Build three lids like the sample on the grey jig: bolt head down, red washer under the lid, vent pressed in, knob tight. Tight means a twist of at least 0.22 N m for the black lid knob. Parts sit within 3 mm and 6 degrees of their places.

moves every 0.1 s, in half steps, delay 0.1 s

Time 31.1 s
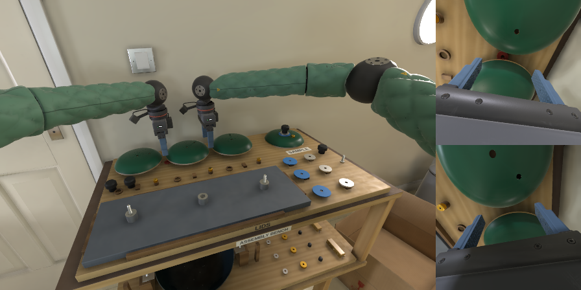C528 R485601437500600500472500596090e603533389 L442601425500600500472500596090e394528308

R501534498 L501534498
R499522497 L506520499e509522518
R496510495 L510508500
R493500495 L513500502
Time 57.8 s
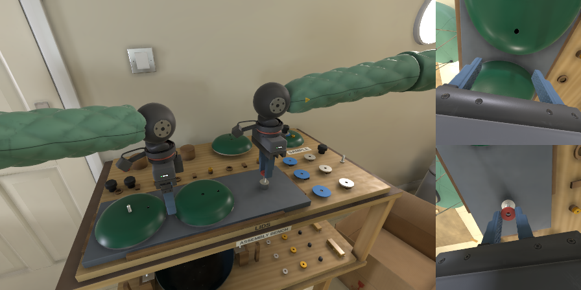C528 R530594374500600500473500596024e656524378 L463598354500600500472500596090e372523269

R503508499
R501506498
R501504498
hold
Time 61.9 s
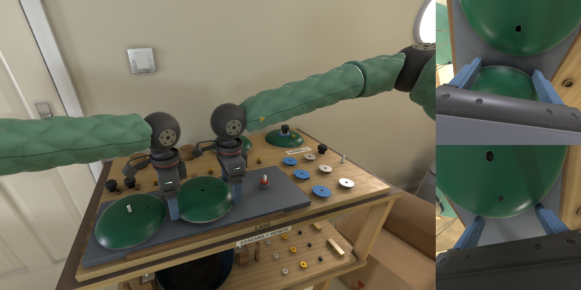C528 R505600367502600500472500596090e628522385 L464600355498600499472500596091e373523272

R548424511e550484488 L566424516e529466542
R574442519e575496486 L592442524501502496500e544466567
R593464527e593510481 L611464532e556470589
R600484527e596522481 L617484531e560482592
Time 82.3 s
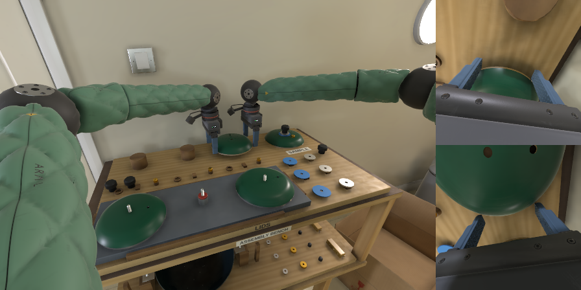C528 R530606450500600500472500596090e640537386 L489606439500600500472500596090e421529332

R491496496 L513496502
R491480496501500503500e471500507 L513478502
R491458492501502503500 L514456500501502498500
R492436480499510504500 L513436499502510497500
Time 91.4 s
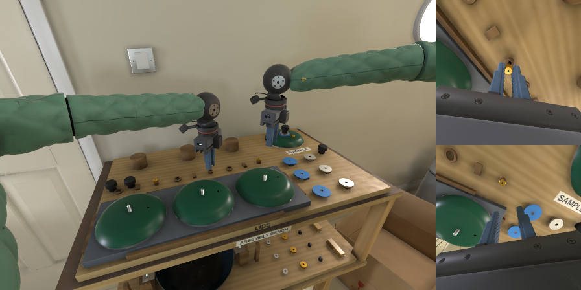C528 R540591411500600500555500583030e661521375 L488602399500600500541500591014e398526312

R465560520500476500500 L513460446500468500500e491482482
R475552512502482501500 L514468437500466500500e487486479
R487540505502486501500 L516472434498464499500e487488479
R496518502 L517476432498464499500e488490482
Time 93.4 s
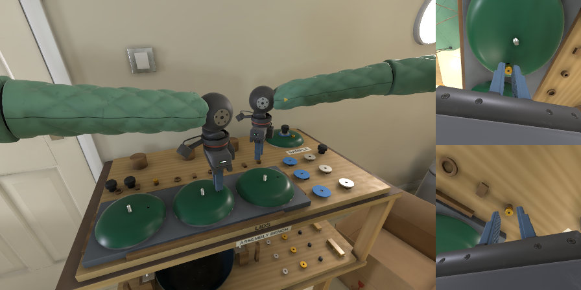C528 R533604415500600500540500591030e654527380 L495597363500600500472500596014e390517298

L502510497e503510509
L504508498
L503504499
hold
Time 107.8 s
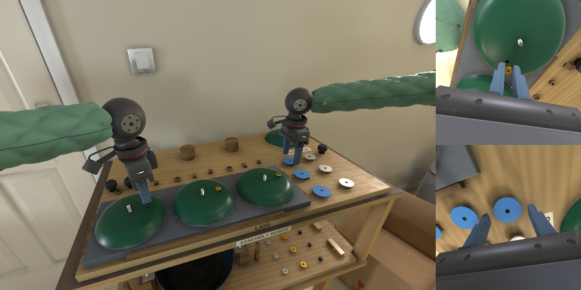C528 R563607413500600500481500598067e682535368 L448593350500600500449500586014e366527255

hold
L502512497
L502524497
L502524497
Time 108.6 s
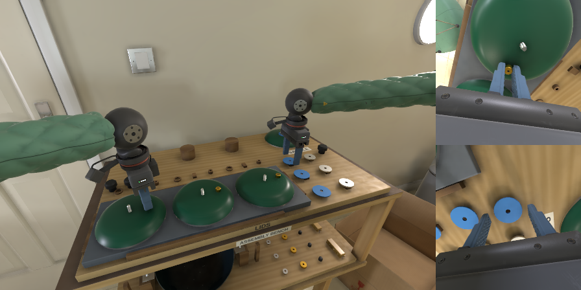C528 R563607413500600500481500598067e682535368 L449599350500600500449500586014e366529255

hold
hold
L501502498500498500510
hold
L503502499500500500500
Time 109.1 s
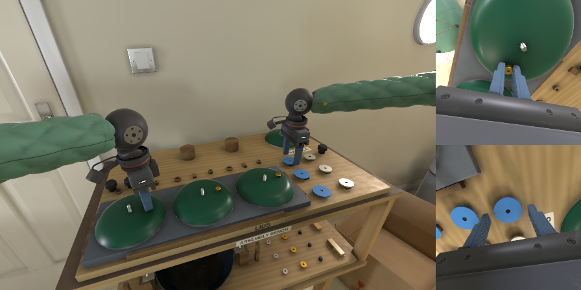C528 R563607413500600500481500598067e682535368 L448599350500600500448500585021e366530255

hold
L504490498
L504478498
L504474498e504490508
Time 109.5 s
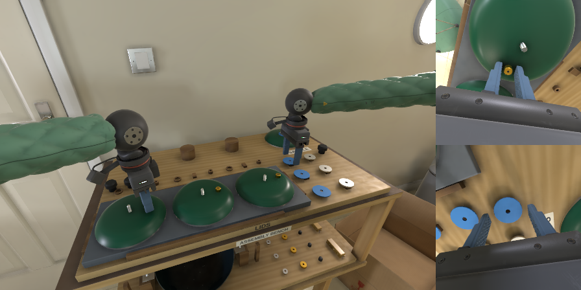C528 R563607413500600500481500598067e682535368 L449598350500600500448500586024e366529255

L501482498
L501492498
hold
L503498499500500500476
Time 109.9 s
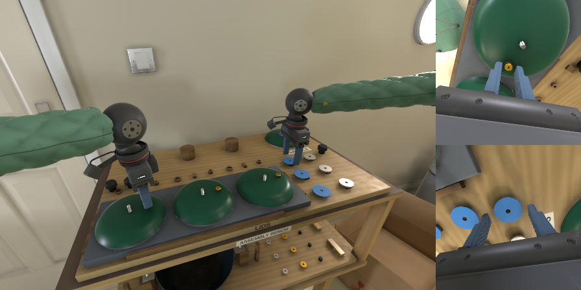C528 R563607413500600500481500598067e682535368 L449596350500600500448500586024e366528255

hold
hold
hold
hold
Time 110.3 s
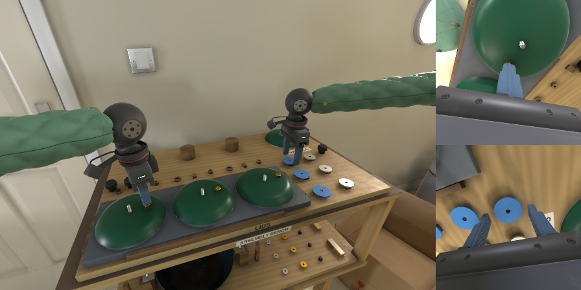C528 R563607413500600500481500598067e682535368 L449596350500600500448500586000e366528255

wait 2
L504506498
L504514498
L501516498
L501518498
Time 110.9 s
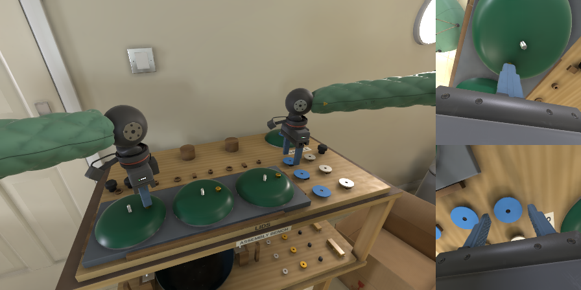C528 R563607413500600500481500598067e682534368 L449597350500600500448500586000e366528255

L501524498
L500526500
L502528501
hold
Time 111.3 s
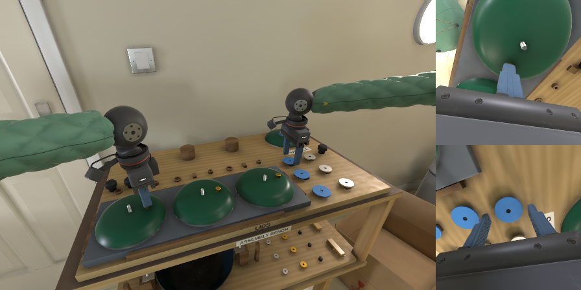C528 R563607413500600500481500598067e681535368 L449597350500600500448500586000e366529255

hold
R500506500
R499512497
R501512498
R501508498
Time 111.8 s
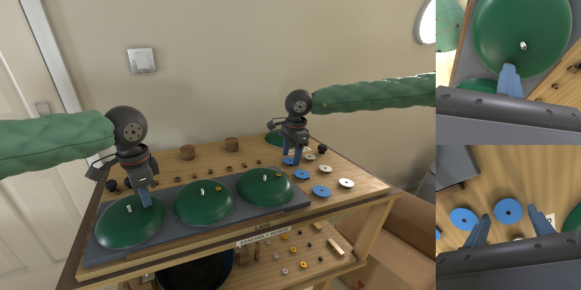C528 R563609413500600500481500598067e681536369 L449597350500600500448500586000e366529256

hold
hold
R502498501500500500480
hold
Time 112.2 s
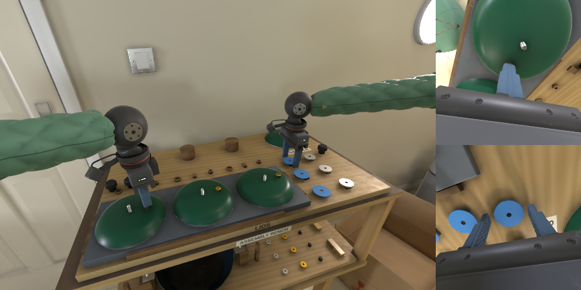C528 R563610413500600500481500598067e681536369 L449597350500600500448500586000e366529256

R503498499
hold
hold
hold
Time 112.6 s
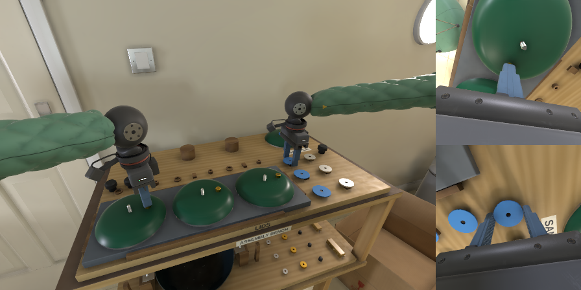C528 R563609413500600500481500598051e681536369 L449597350500600500448500586000e366529256

R501496498500500500495 L503524499
R499480497 L503508499
R495462494 L499486502
R480448484 L489462517e504488505
R461442468 L476440535e510478514
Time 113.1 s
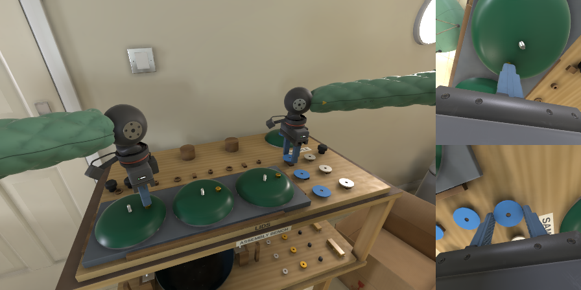C528 R561604412500600500481500598051e680533369 L448594351500600500448500586000e366528255

R441444455e443466524 L462442559e511482530
R427456448e431468530 L448460576e513492541
R419468445e421474533 L440474588e514496546
R417478441e419480534 L439480589e517498550
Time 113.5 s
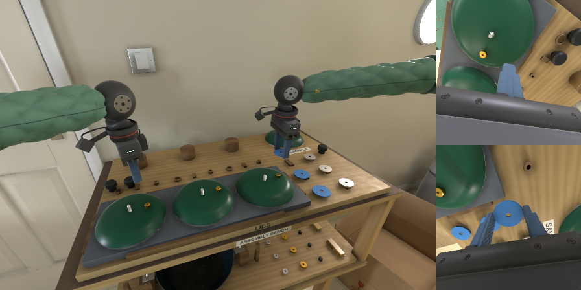C528 R546594402500600500481500598051e670526373 L437585366501600500448501586000e368524260

R416482438e413482535 L441482590e519498557
R417484441e411484534 L440482588e521500561
R415486440e405486532 L440482588e522502563
R416492438e405490529 L441484586e524504565
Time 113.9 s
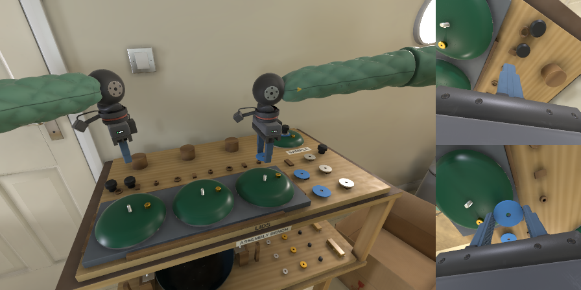C528 R528591390500600500481500598051e654521378 L424582385501600499448501586000e372523269

R416492438e403490525 L446490579e525506563
R415494440e399492523 L453498572e525510563
R415494440e396494521 L467510552e519516554
R415496440499500502500e394496520 L480516532e513518541
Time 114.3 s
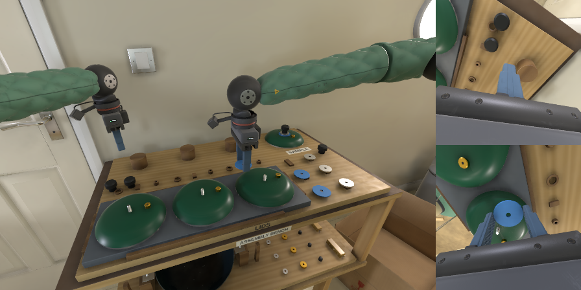C528 R508590376500600500481500598051e636517382 L414583401501600499448501586000e376523278

R416496438e392498516 L491514513
R417498441e393500512
R422502444
R430506450
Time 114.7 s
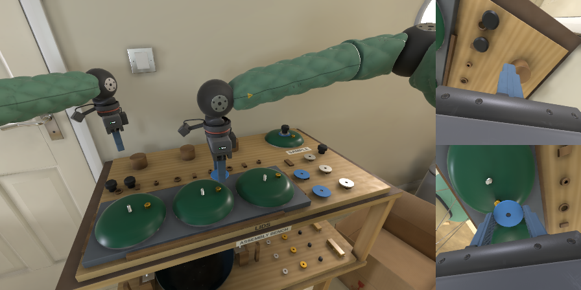C528 R492590366500600500481500598051e617514383 L412584402500600500448500586000e376524279

R450512463
R470516477
R489512488
R499502494
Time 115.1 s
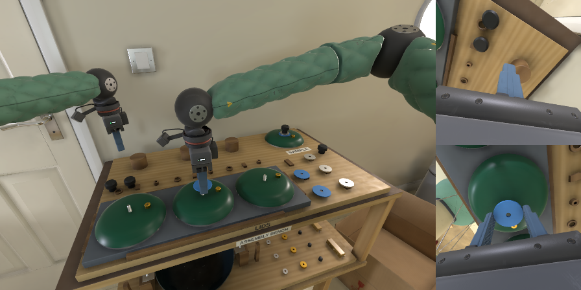C528 R484593361500600500481500598051e608515384 L413584402500600500448500586000e377524280

R502498497
hold
R501500498
R500504500 L503498499
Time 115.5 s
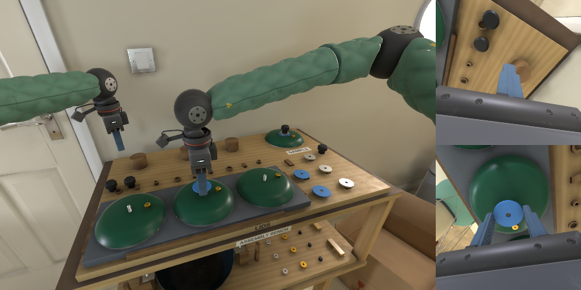C528 R484593360500600500481500598051e607515384 L413584402500600500448500586000e376524279

R500508500
R503512499
R504510498
R502510497
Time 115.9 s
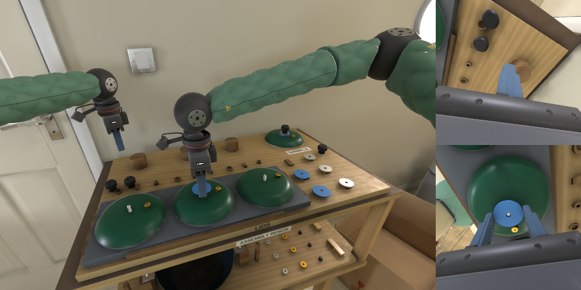C528 R484595361500600500481500598051e607516384 L413584402500600500448500586000e376524280

R501506498
R501504498
hold
hold
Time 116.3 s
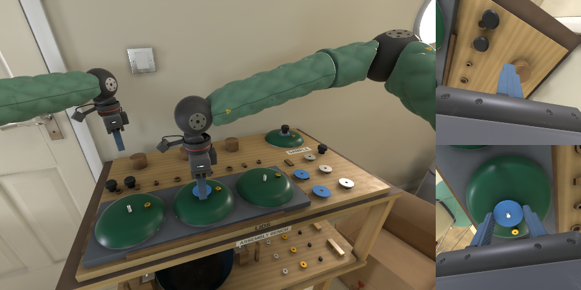C528 R484596360500600500481500598051e606517384 L413584402500600500448500586000e376524280

hold
R503508499
R503516499
R504516498
R501508498500500500514
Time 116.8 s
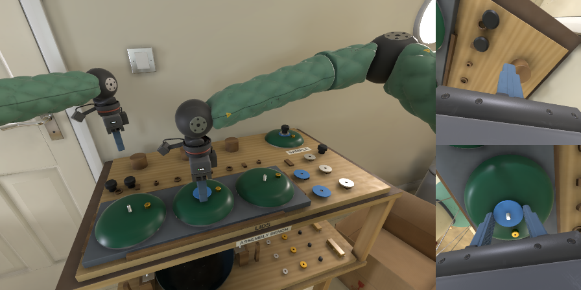C528 R484599360500600500481500598051e606518385 L413584402500600500448500586000e376524280

R501504498e483510503
hold
hold
R504498501
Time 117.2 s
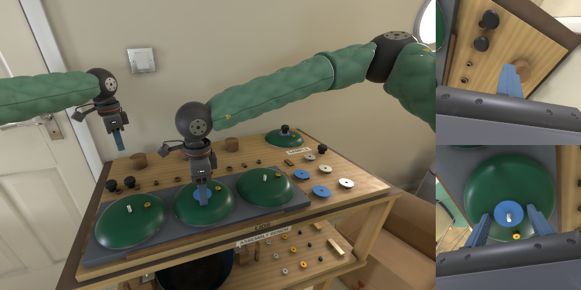C528 R484599360500600500481500598065e606518385 L413584402500600500448500586000e376524280

R514486505
R528472509500498500500
R552466516502496501500
R572472525502496501503
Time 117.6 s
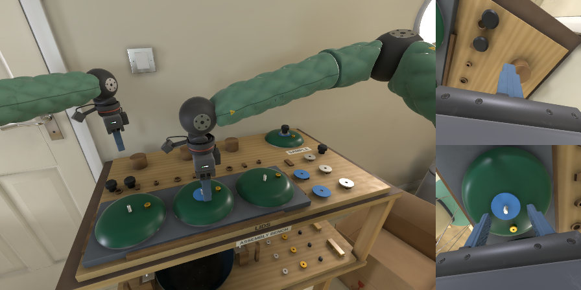C528 R491595363500600501479499598065e612516384 L413584402500600500448500586000e377524280

R591480533500496500500e583510499
R599484539498494499500e590512496
R605486541500494500500e595516492
R605488541500494500500e597520489
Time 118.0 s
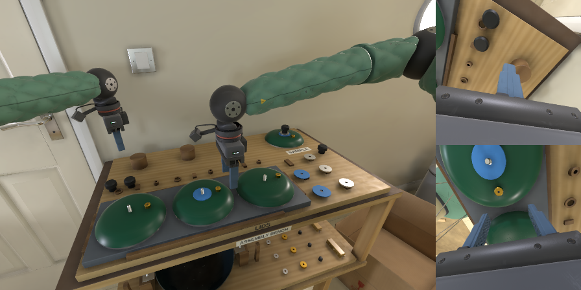C528 R509592370500600500475500597068e634516382 L413584402500600500448500586000e376523280

R605492538500494500500e592524486
R607492539500494500500e596524481
R607494539501494498500
R607496542
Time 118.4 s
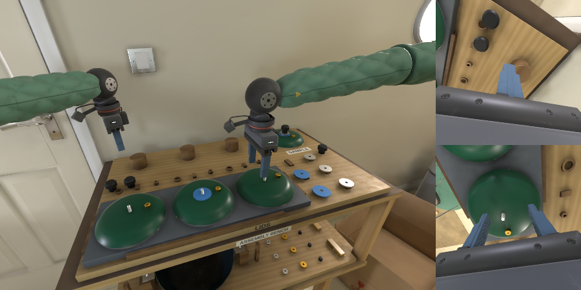C528 R530591378499600500471500596068e657520376 L413584402500600500448500586000e376524279

R605502541500496500500
R604510539500494500500e581532470
R604520539500494500500e575532469
R601530537501494498500e568540471
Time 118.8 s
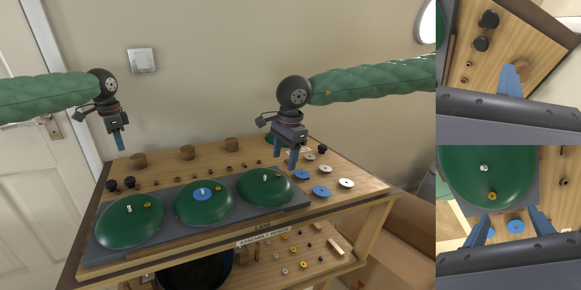C528 R552593387499600500468499595068e678526368 L413584402500600500448500586000e376524280

R582546529499494497500e551544482
R560556522500496500500e528540490
R537556513500496500500e512534501
R520546506e497522508
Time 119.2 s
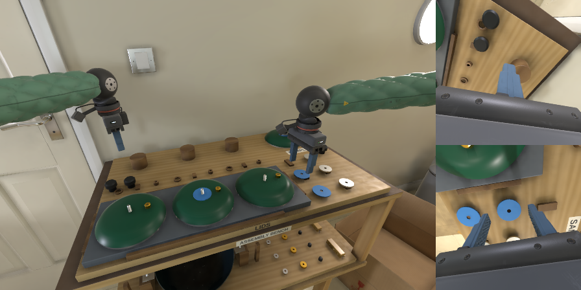C528 R565605392500600500464500593068e689534363 L413584402500600500448500586000e376524279

R506524502e487512513
hold
hold
hold
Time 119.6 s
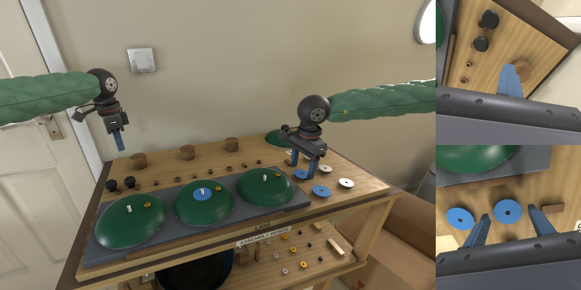C528 R566607392500600500464500593068e689535363 L413584402500600500448500586000e376524279

R504504498
R505510496
R505512496
R504508498
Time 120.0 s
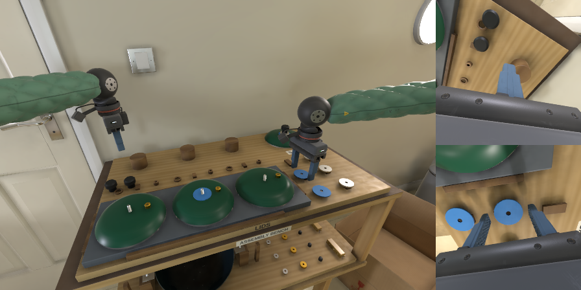C528 R566609392500600500464500593068e689536363 L413584402500600500448500586000e376524279

hold
hold
R501498498500500500479
hold
hold
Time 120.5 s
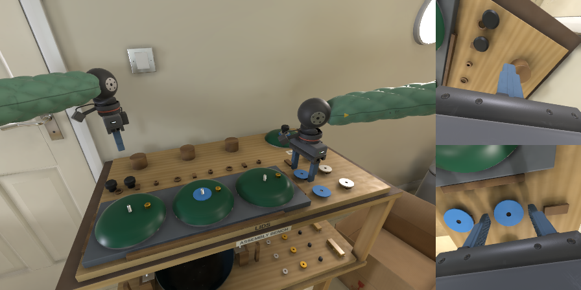C528 R566609392500600500464500593068e689536363 L413584402500600500448500586000e376524279

hold
hold
hold
R503496499500500500495
R501478498
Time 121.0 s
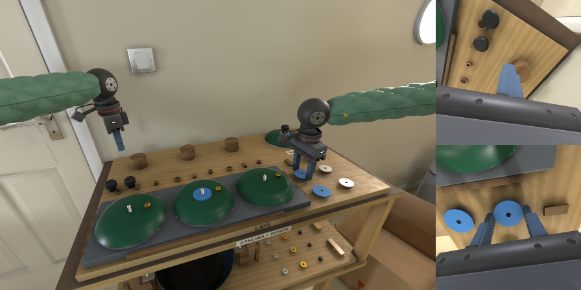C528 R566609392500600500464500593051e689536363 L413584402500600500448500586000e376524279

R496458495
R480442486
R460438477e451464525
R436442466
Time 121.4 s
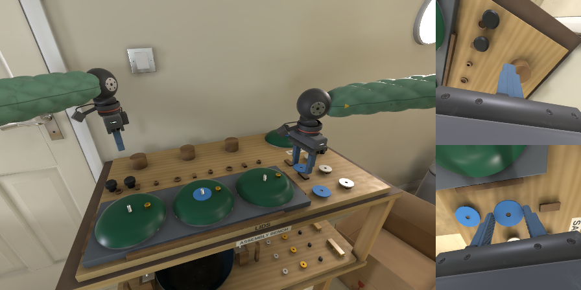C528 R560597389500600500464500593051e686531364 L413584402500600500448500586000e376524279

R418452456
R412466452
R409472450e399470545
R415482454e402474540
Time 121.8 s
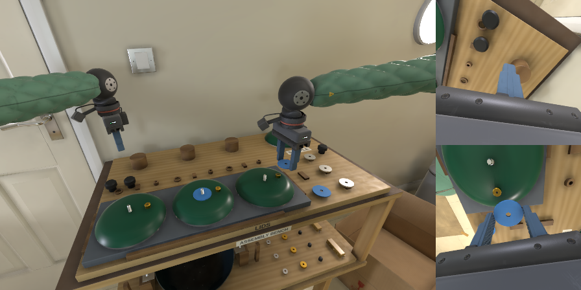C528 R544591381501600500464500593051e670523372 L413584402500600500448500586000e376524280

R423490457e406484538
R447506468e428500531
R468516480e448506523
R487514491e470512516
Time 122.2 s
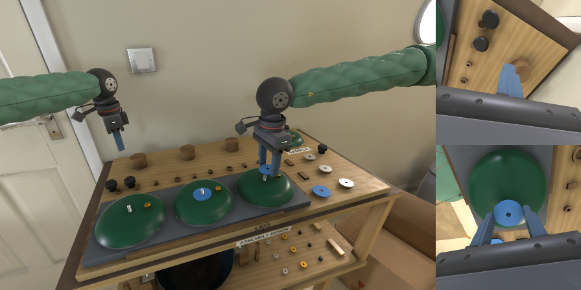C528 R531592374501600500464500593051e657520376 L413584402500600500448500586000e376524280

hold
hold
hold
R501502498
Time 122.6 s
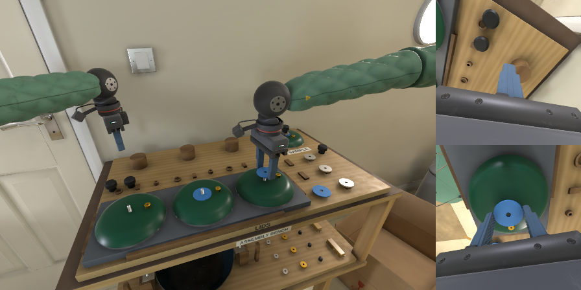C528 R530593374500600500464500593051e656521377 L413584402500600500448500586000e376524279

R501508498
R501510498
R502510497
R502510497
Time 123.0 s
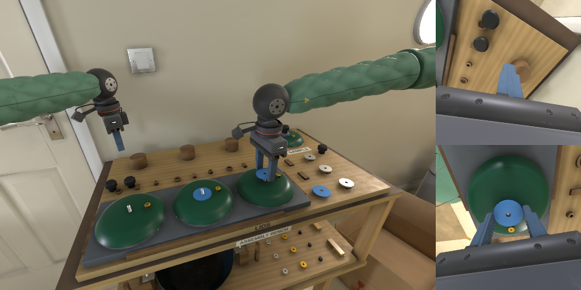C528 R530595374500600500464500593051e656521377 L413584402500600500448500586000e376524280

R503508499
R503504499
hold
hold
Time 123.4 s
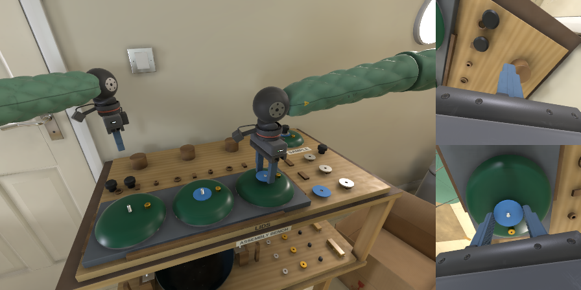C528 R530596374500600500464500593051e656522378 L413584402500600500448500586000e376524280

hold
R503508499
R503516499
R501516498
R501510498500500500514
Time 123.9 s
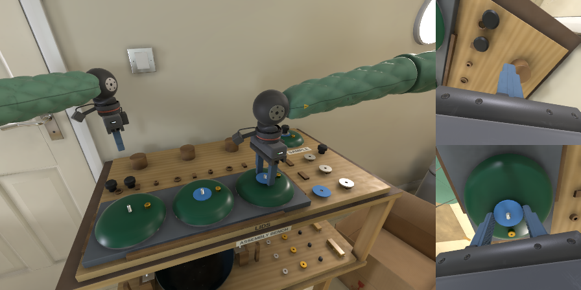C528 R530599374500600500464500593051e656524378 L413584402500600500448500586000e376524280

hold
hold
hold
R504496498
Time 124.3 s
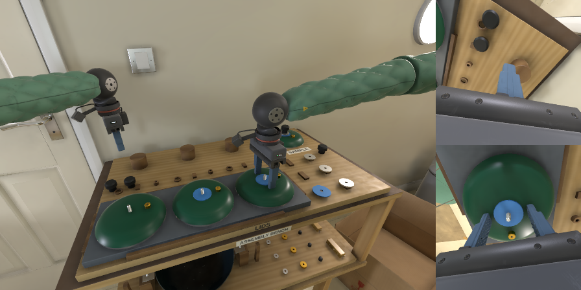C528 R530599374500600500464500593065e655524378 L413584402500600500448500586000e376524280

R504482498502494501500
R508466498502488501500
R524456497500480500500e512492493
R544458496500474500503e531496487
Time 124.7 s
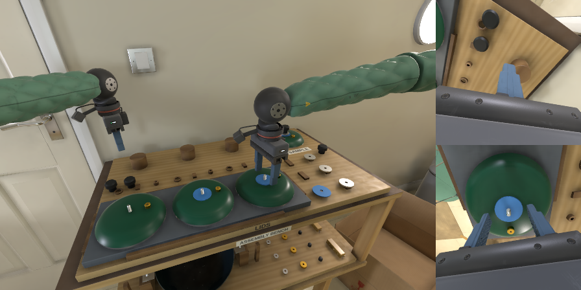C528 R532594374500600500457500590065e658522377 L413584402500600500448500586000e376524280

R565472494500468500500e551508482
R578486493500464500500e561522479
R585500493500462500500e569528474
R585508493500460500500
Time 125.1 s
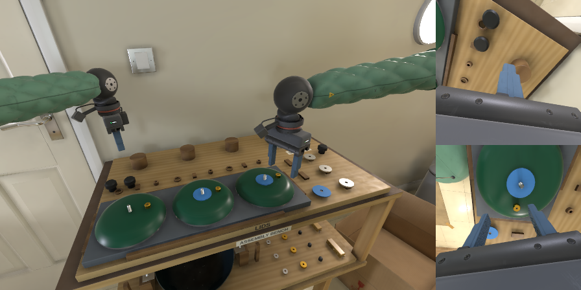C528 R547591372500600501436499577068e673524370 L413584402500600500448500586000e376524280

R582514493498462499500
R584520494498462499500
R579528494500462500500e560538469
R575536493500462500500
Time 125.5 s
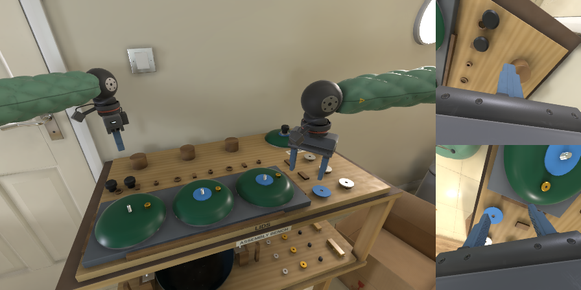C528 R565596371500600500415500553068e690532361 L413584402500600500448500586000e376524280

R561544493500466500500
R547548496500470500500
R528544498501476498500
R514534497501484498500
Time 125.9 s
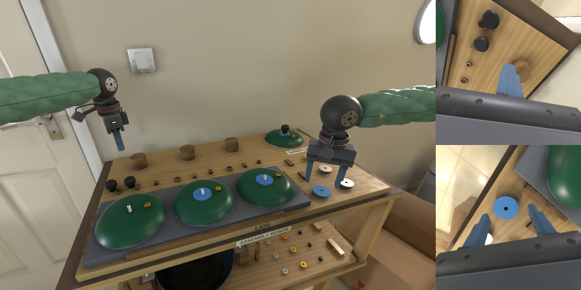C528 R573605370500600500406500534068e699539356 L413584402500600500448500586000e376524280

R506518499500490500500
hold
hold
hold
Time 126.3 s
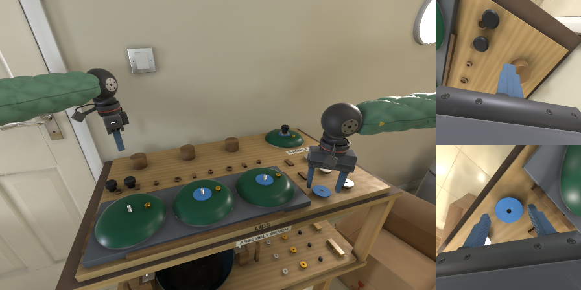C528 R574607370500600500405500532068e700541356 L413584402500600500448500586000e376524280

R501502498500486500500e484498513
R499506497500472500500
R499506497500466500500
R501506498500468500500
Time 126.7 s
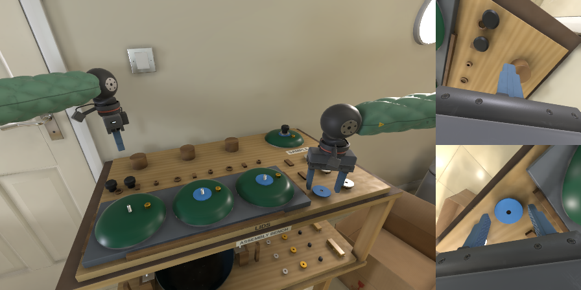C528 R573608370500600500401500513068e699541356 L413584402500600500448500586000e376524280

R501506498502478501500
R501506498
R501504498500498500500
hold
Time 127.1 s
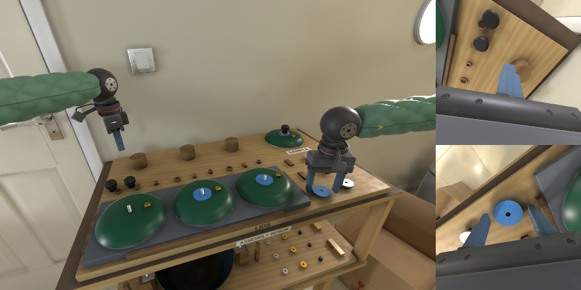C528 R573609370500600500400500507068e699542357 L413584402500600500448500586000e376524280

hold
R504498498500500500479
hold
hold
